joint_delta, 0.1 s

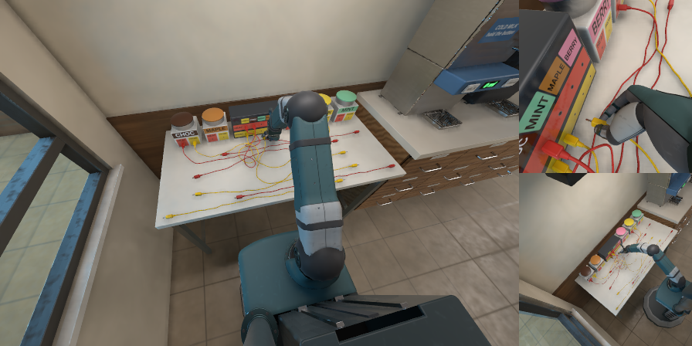R joints 4 47 91 14 107, 726 -24 40, 56 53 -63, 1 -77 -64, 1, tips 16 37 123, 17 59 124, 7 45 62. Torso joints 612. Base. Head -12 55. Camera 11 158 733, 56 -12 -82, -21 -98 0

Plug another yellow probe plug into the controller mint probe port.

R501508489501499499t502519493i503480491m500500500 E501500
